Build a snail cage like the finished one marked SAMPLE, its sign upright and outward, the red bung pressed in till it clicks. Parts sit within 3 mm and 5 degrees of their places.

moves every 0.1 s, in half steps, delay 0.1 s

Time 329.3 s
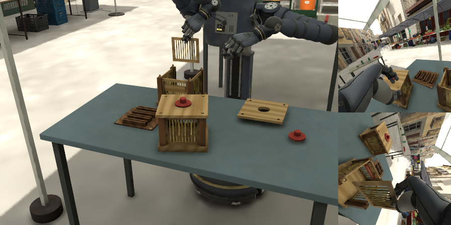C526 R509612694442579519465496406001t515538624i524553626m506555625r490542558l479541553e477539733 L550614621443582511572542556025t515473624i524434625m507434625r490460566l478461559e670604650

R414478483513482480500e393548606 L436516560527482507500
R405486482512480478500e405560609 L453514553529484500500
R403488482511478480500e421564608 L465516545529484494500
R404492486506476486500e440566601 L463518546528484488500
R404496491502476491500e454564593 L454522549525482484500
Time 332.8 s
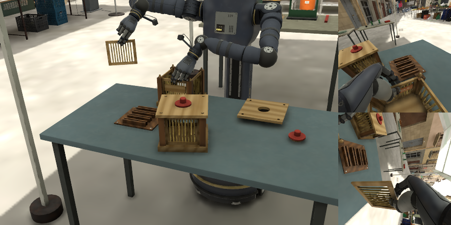C526 R432612686437577491504491400001t515538624i524553626m506555625r490542558l479541553e446581793 L497654659459589519541500591003t515464624i524446625m506446625r490460565l479461559e602625644

Lm500503499r500500497l501500497
Lr500500497
Lr500500497l500500498
L500498500
L500490500r500499498l500500498
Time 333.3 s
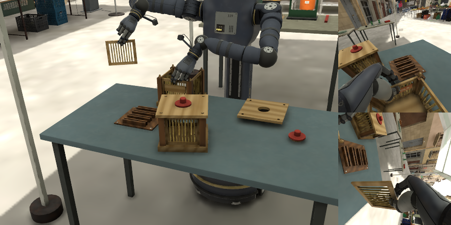C526 R432611686437577491504491400001t515538624i524553626m506555625r490542558l479541553e446581793 L497654659459589519541500591003t515463624i524446625m506446626r490460561l479460555e602625644

L500478500e496484495
L502464499e493472492
L502452501t500494499r500499498l500499499
L501444502
L500442500
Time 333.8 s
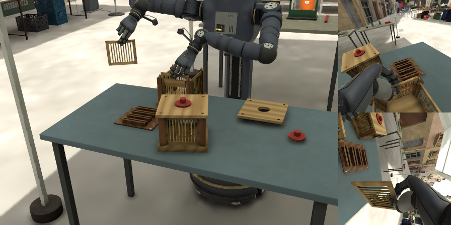C526 R432611686437577491504491400001t515538624i524553626m506555625r490542558l479541553e446581793 L497644659458589519541500591003t515463624i524446625m506446626r490459558l478460553e601619642

L500442500
L500444500
L500444500
L502442499e488462495
L502442499
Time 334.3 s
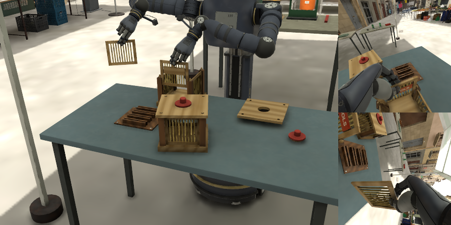C526 R432611686437577491504491400001t515538624i524553626m506555625r490542558l479541553e446581793 L497628659459589519541500591003t515463625i524445625m506446626r490458558l478459553e598611640

L500442500
L501444502
L504446505499500498500
L519448528498494499500e485462500
L533454555498488501500e489432499
